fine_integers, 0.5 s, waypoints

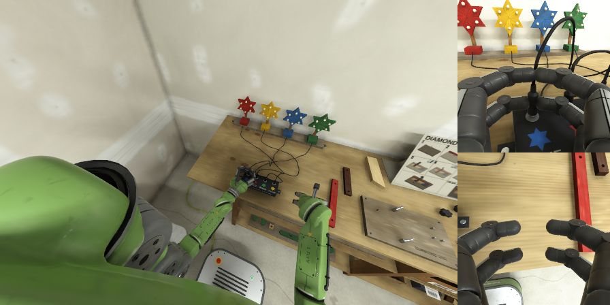R 491 -213 111, 59 -19 -78, -7 -98 19, 26, tips 18 -21 131, 18 21 131, -18 21 131, -18 -21 131. L 568 94 78, 97 -24 3, -24 -97 0, 0, tips 19 7 131, 18 -6 131, -18 -11 129, -18 10 129. Base. Camera 100 29 804, 58 24 -78, 38 -92 0
49077,-21320,11097,27859,-11,9266,2610,1837,-2096,13108,1842,2113,13065,-1842,2119,13055,-1842,-2131,13078,56795,9395,7784,20569,-2520,21293,0,1855,701,13053,1842,-564,13081,-1842,-1146,12868,-1842,1034,12866,0,0,0

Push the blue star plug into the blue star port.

49082,-21330,11084,27866,-10,9250,2588,1838,-2090,13109,1842,2170,13085,-1842,2191,13081,-1842,-2143,13093,56716,9410,6239,20617,-2524,21248,0,1854,-1087,11640,1842,2031,10819,-1842,1354,11169,-1842,-1295,11144,1,11,2
